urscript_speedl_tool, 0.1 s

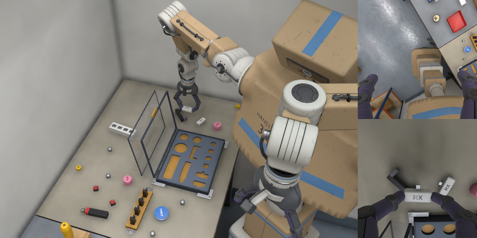R 24 1204 1260, 0 100 1, 93 1 -37, 40, tips 0 -28 146, 0 29 146. L 165 694 401, -2 100 -1, -66 0 75, 126, tips 0 75 146, 0 -74 147. Base. Camera 1275, -1 71 70, 100 1 0

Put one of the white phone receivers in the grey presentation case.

speedl(in_tool([-0.149, 0.207, -0.002, 0.00, 0.00, 0.00]), a=5) # right
rq_move(204) # right
set_thumb([0.000, 0.000, 0.000]) # right
set_index([0.000, 0.000, 0.000]) # right
speedl(in_tool([0.000, 0.000, 0.000, 0.00, 0.00, 0.00]), a=5) # left
rq_move(0) # left
set_thumb([0.000, 0.000, 0.000]) # left
set_index([0.000, 0.000, 0.000]) # left
set_base([0.000, 0.000, 0.00])
